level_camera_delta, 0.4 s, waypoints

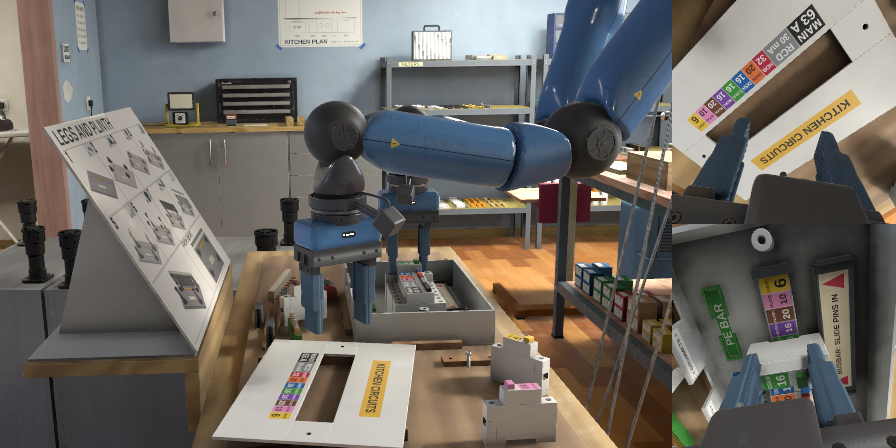R 115 324 1225, 0 100 0, 100 0 5, 41. L -1 300 883, 0 100 0, 86 0 51, 59. Base. Camera 414, 0 20 98, 100 1 0

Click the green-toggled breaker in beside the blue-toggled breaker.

R502509499501500501491 L500500500 B500500500
